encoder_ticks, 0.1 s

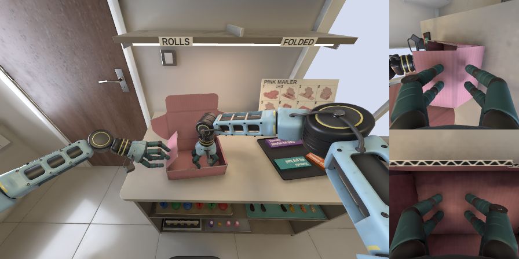R joints 100 16 -116 85 -77 69 147, 489 -44 18, 0 0 -100, -12 99 0, 40, tips 18 -28 131, 19 28 131, -19 28 131, -19 -28 131. L joints 50 67 -61 109 122 -51 -63, 456 127 92, 10 -84 -54, -7 54 -84, 38, tips 19 28 131, 19 -26 131, -19 -27 131, -19 28 131. Torso joints 618. Base. Head 0 41. Camera 135 2 526, 75 0 -66, 0 -100 0
3191,2235,731,3014,1171,2828,3718,40,18,-28,131,19,28,131,-19,28,131,-19,-28,131,2619,2810,1358,3292,3441,1468,1327,38,19,28,131,19,-26,131,-19,-27,131,-19,28,131,618,0,0,2048,2048,2517

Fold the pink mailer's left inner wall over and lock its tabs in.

3184,2234,727,3010,1168,2823,3716,41,18,-28,131,19,28,131,-19,29,131,-19,-27,130,2708,2767,1306,3325,3277,1433,1498,40,19,27,130,19,-28,132,-19,-28,131,-19,28,131,617,0,0,2048,2050,2518
